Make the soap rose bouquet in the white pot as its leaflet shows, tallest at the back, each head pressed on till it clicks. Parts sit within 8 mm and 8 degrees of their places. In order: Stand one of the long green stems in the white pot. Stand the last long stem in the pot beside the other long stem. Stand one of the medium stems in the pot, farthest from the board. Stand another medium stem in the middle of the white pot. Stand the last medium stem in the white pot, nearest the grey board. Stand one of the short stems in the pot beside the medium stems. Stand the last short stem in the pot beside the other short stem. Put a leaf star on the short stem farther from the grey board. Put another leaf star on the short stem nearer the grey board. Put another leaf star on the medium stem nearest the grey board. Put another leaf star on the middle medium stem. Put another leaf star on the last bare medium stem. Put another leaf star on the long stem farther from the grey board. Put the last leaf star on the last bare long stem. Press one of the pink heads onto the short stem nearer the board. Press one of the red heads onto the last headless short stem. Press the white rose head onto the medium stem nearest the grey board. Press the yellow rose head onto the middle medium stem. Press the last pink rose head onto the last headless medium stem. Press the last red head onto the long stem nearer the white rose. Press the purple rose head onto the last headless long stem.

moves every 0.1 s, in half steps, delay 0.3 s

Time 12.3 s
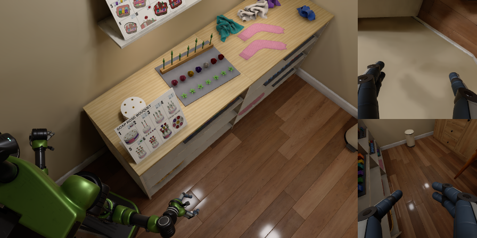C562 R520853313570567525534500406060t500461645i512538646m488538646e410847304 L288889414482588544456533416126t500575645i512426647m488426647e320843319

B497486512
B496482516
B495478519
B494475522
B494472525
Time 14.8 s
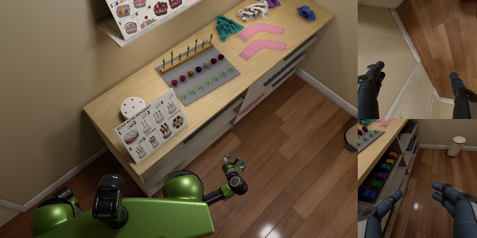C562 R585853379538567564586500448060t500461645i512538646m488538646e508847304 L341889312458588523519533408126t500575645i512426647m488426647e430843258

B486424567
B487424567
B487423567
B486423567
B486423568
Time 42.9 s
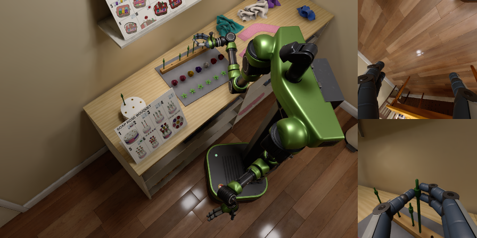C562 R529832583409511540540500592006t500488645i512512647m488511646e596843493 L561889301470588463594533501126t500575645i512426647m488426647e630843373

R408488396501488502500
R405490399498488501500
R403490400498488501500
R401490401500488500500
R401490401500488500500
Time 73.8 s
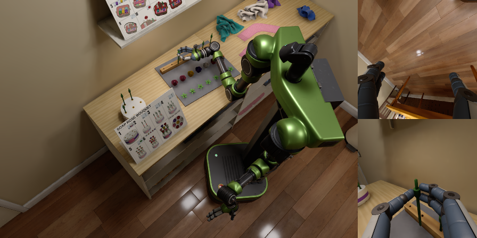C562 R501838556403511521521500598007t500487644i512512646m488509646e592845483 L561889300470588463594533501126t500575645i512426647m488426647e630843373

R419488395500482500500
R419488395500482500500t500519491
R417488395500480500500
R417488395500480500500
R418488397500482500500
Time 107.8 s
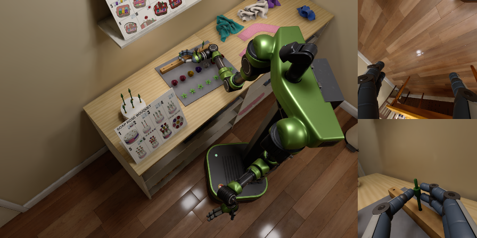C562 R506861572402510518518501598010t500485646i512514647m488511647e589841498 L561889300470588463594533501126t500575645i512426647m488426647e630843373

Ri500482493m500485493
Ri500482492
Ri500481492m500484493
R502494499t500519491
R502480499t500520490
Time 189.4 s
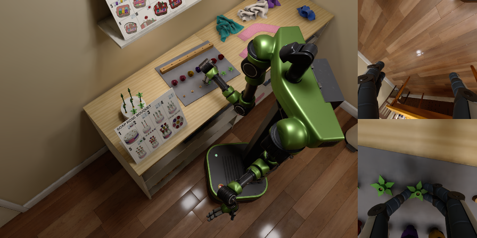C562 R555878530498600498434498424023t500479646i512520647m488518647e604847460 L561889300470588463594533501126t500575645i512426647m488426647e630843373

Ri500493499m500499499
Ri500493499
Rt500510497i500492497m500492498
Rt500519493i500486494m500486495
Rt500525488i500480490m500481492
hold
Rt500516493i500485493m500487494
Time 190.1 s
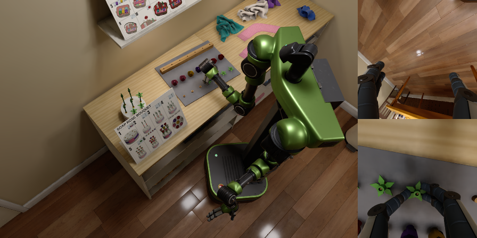C562 R555878529498600498435498424019t500479646i512515648m488515647e604847460 L561889300470588463594533501126t500575645i512426647m488426647e630843373

Ri500488495m500488495
Rt500514494i500487495
hold
Rt500515493i500486494m500487494
hold
hold
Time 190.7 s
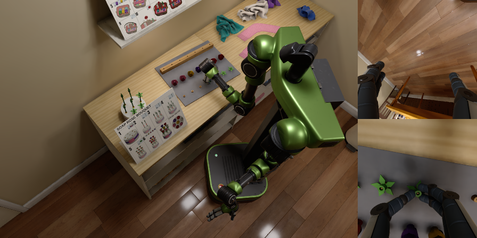C562 R555877529498600499434498425005t500488642i512509645m488510645e604847460 L561889300470588463594533501126t500575645i512426647m488426647e630843373

R502494499
R502482499
R500472500t500513494i500488494m500488495
R496466498500498500500t500509497i500491496m500492497
R482470496500488500500
R463474490497478500500
R433480482497468500500
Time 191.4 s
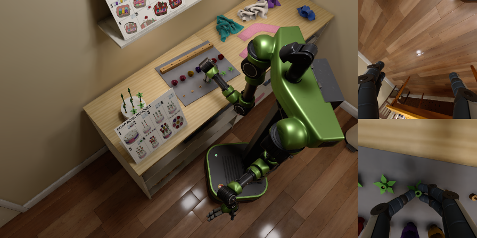C562 R555875529498600498435498424005t500488642i512509645m488510645e604847461 L561889300470588463594533501126t500575645i512426647m488426647e630843373

R406484472497462500500
R385482464498460501500
R375480457498460501500t500510496i500490496m500491496
R374474453498460501500t500512494i500488495m500489495
R376470449498458501500t500514493i500486494m500487494
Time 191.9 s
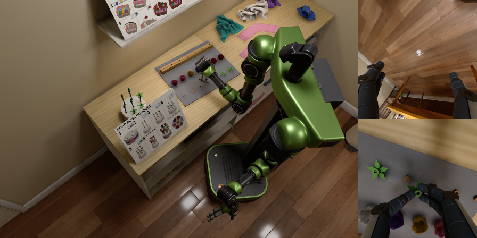C562 R543869526499600497450497413005t500488643i512510645m488510645e597847467 L561889300470588463594533501126t500575645i512426647m488426647e630843373

R379464445498458501500t500515492i500486493
R381460441498458501500
R385456437498458501500
R389452435498458501500
R392448432497460502500
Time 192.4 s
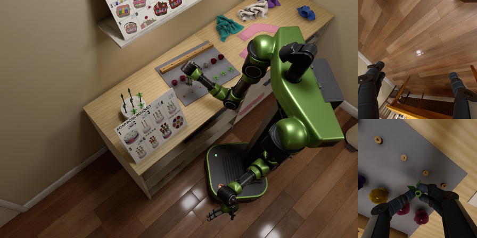C562 R516864516501600496479497402004t500488642i512510645m488510645e582845472 L561889300470588463594533501126t500575645i512426647m488426647e630843373

R395444430497460502500t500513494i500488494m500488495
R397444429498460501500t500514494i500487494
R398442428498458501500t500512495i500488495m500489495
R397442429498458501500t500509496i500491496m500492496
R396442427498458501500t500510496i500490496m500491496
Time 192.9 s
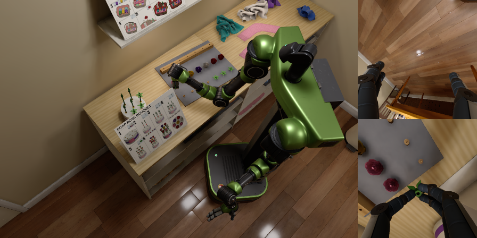C562 R494855503502600495506495400005t500488642i512510645m488510645e567842472 L561889300470588463594533501126t500575645i512426647m488426647e630843373

R396442427498458501500
R396444427498460501500t500512495i500488495m500489495
R397446429497460502500t500514493i500486494m500487494
R394450429497460502500t500515493
R392456430497458502500i500486493
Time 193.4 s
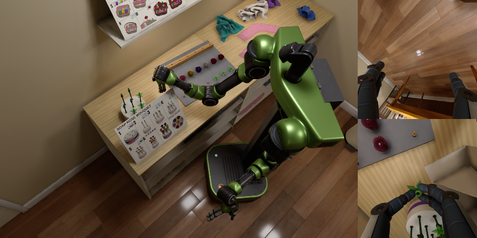C562 R469841486504600496539494408005t500488643i512510645m488510645e545830468 L561889300470588463594533501126t500575645i512426647m488426647e630843373

R388464430498458501500
R390474434498458501500
R395484440498462501500
R413494452498466504500
R434500466498470504500
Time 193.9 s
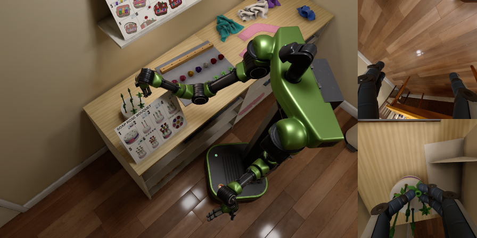C562 R448833472506600495563493422004t500488643i512509645m488510645e531819464 L561889300470588463594533501126t500575645i512426647m488426647e630843373

R459504480498476504500
R476504490500480503500
Rt500513494i500488494m500488495
Rt500509496i500491496m500492496
R502500499498498501500
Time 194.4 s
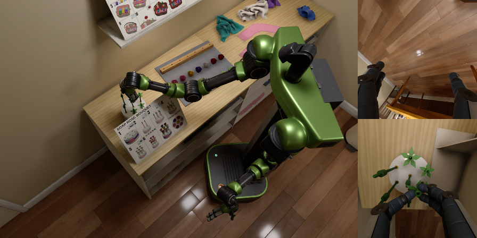C562 R430831462507600496580492440004t500488643i512509645m488510645e521806460 L561889300470588463594533501126t500575645i512426647m488426647e630843373

hold
R503498500
hold
hold
hold
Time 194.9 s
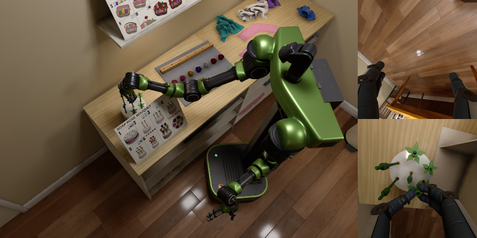C562 R429832462506600496583493445005t500488643i512509645m488510645e521806460 L561889300470588463594533501126t500575645i512426647m488426647e630843373

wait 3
R502500503
R500500507
R498502511
R499500513
R498500514
R498500514
R498502514
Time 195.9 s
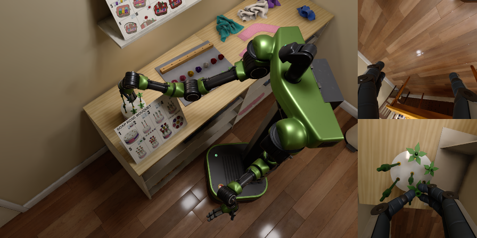C562 R428832463506600496583493445005t500488643i512509645m488510645e521806461 L561889300470588463594533501126t500575645i512426647m488426647e630843373

R499502513
R499502513
R498504511
R499506508
R501508504
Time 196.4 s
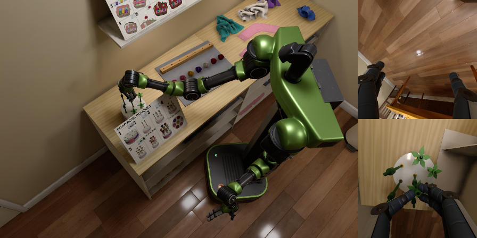C562 R428833466506600496583493445005t500488643i512509645m488510645e520805462 L561889300470588463594533501126t500575645i512426647m488426647e630843373

R502510503
R503512500
R503512500
R503512500
R504512502
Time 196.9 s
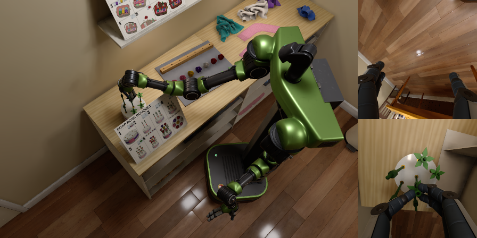C562 R427835467506600496583493445005t500488643i512509645m488510645e520805463 L561889300470588463594533501126t500575645i512426647m488426647e630843373

R506512501
R506512501
R507510500
R507510500
R507512500
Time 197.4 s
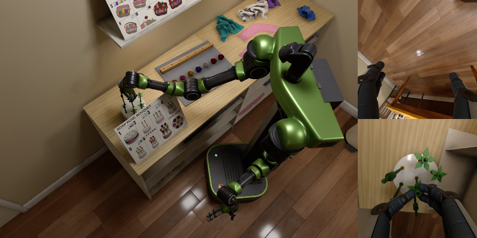C562 R428838468506600496583493445005t500488643i512509645m488510645e522807463 L561889300470588463594533501126t500575645i512426647m488426647e630843373

R504510499
hold
hold
R503500500
hold
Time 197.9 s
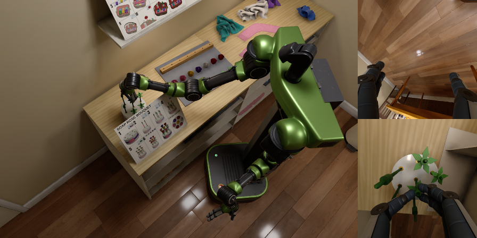C562 R428840467506600496583493445005t500488643i512509645m488510645e522808463 L561889300470588463594533501126t500575645i512426647m488426647e630843373

hold
Rt500507497i500493497m500494497
Rt500499500i500501499m500502499
Rt500490502i500511501m500511501
Rt500487503i500514501m500514502
Rt500486503i500515502m500513502
Rt500489503i500509501m500507501
Rt500496501i500503500m500502500
Rt500501500
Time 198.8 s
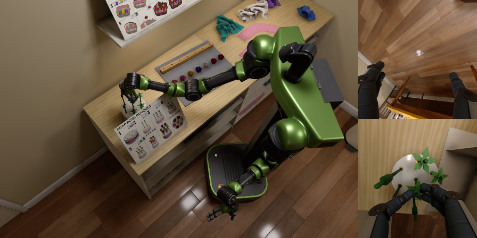C562 R428840467506600496583493445018t500482644i512517646m488518646e523808463 L561889300470588463594533501126t500575645i512426647m488426647e630843373

Ri500499500
hold
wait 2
R503488500
R503468500
R516452505500504500500
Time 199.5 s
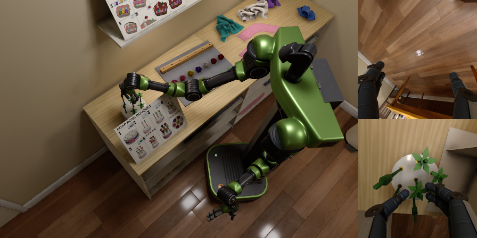C562 R428841468506600496583493445032t500475646i512524647m488524647e523808463 L561889300470588463594533501126t500575645i512426647m488426647e630843373

R541448512500512500500
R572454524502520499500
R600466536502528499500
R617480546502530499500
R625494553502532499500
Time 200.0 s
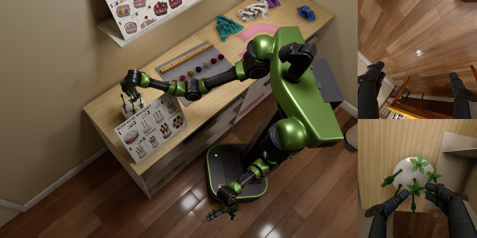C562 R432833469505600496581493442032t500475646i512524647m488524647e523809463 L561889300470588463594533501126t500575645i512426647m488426647e630843373

R627506556502532499500
R624516559502532499500
R622524563500532497500
R619530562500532497500
R618536565500532497500
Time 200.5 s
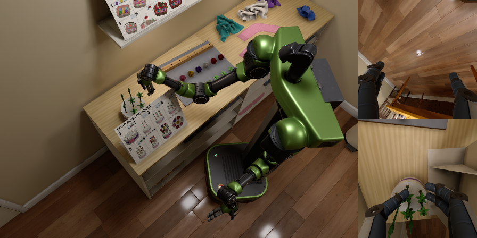C562 R456831479504600496566494425032t500475646i512524647m488524647e535822466 L561889300470588463594533501126t500575645i512426647m488426647e630843373

R616540564502532499500
R614542566502532499500
R614542566502532499500
R614540566502532499500
R614540566502532499500
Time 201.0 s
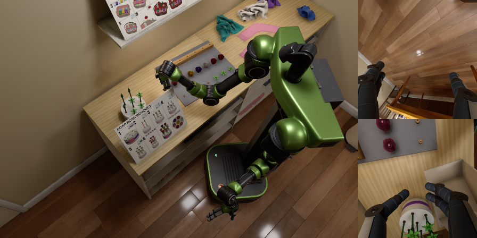C562 R483839494502600495545495411032t500475646i512524647m488524647e556837472 L561889300470588463594533501126t500575645i512426647m488426647e630843373

R613540564502532499500
R613542564502532499500
R615542563502532499500
R615540563502532499500
R615540563502532499500
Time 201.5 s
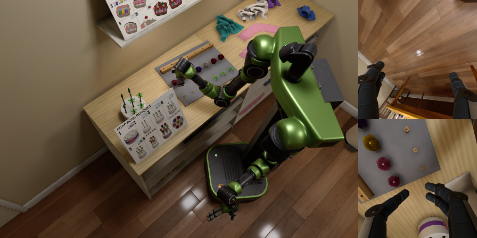C562 R505847506501600495525495403032t500475646i512524647m488524647e571843473 L561889300470588463594533501126t500575645i512426647m488426647e630843373

R613540564502532499500
R613540564502532499500
R613538564503532498500
R615538563503532498500
R613538561504532499500
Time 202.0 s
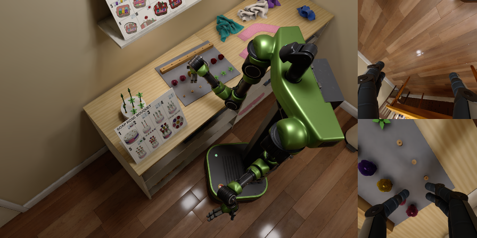C562 R528856520500600495501495400032t500475646i512524647m488524647e590847471 L561889300470588463594533501126t500575645i512426647m488426647e630843373

R611536561503532500500
R607534559503530500500
R595530552502528499500
R574524541502526499500
R553516529502522499500
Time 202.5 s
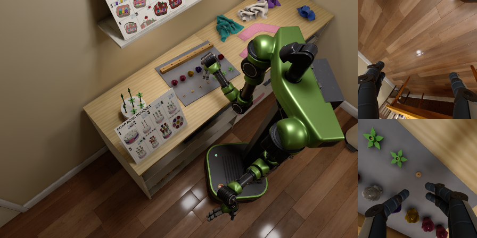C562 R555865535499600496475496403032t500475646i512524647m488524647e602847462 L561889300470588463594533501126t500575645i512426647m488426647e630843373

R532510517502518499500
R517506510502512499500
hold
hold
hold
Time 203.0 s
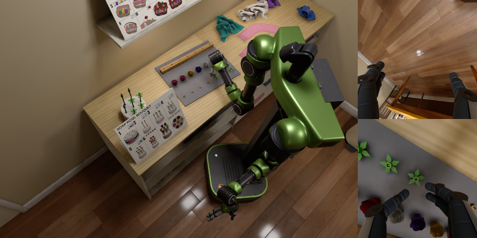C562 R566868541499600497461497408032t500475646i512524647m488524647e602847460 L561889300470588463594533501126t500575645i512426647m488426647e630843373

hold
hold
R502498499
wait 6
R508508497
R515518494
R522530489
R523536488
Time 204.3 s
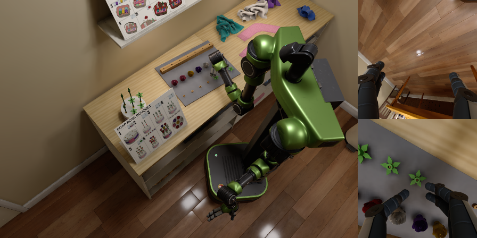C562 R566869541499600497460497408032t500475646i512524647m488524647e602847460 L561889300470588463594533501126t500575645i512426647m488426647e630843373

R516538491
R509536496
R503526498
hold
hold
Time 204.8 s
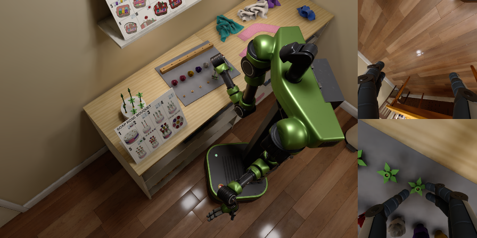C562 R569874540499600497460497409032t500475646i512524647m488524647e605846455 L561889300470588463594533501126t500575645i512426647m488426647e630843373

hold
hold
Rt500505500i500495500m500495500
hold
Rt500505500i500495500m500495500
Rt500505500i500495500m500495500
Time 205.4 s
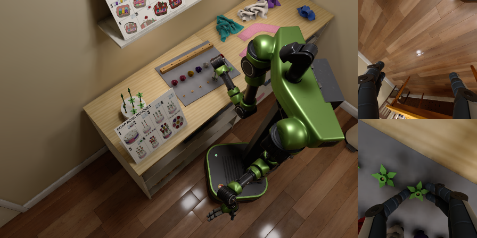C562 R570878539499600497460497408030t500476646i512523647m488523647e606846454 L561889300470588463594533501126t500575645i512426647m488426647e630843373

Rt500501500i500495500m500495500
Ri500494500m500495500
Ri500494500m500494500
Ri500493499m500494499
Rt500501499i500493499m500493499
Ri500497499m500495499
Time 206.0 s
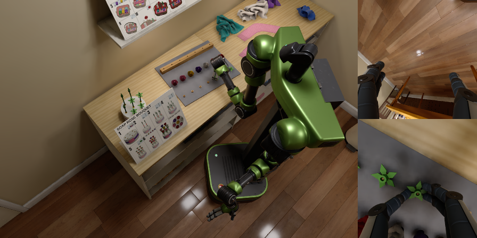C562 R570878539499600497460497408021t500478646i512517647m488517647e606846454 L561889300470588463594533501126t500575645i512426647m488426647e630843373

Rt500511496i500492497m500492497
Rt500520493i500485494m500486494
Rt500526489i500480491m500481491
hold
Rt500514494i500485494m500487495
Rm500488495
Rt500513494i500487494
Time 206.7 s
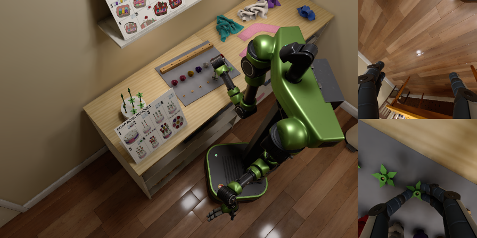C562 R570877539499600498460497408008t500486643i512512646m488511645e606846454 L561889300470588463594533501126t500575645i512426647m488426647e630843373

Rt500514493m500487494
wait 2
R502492499
R502482499
R500470500
R496466498
R481466491500492500500
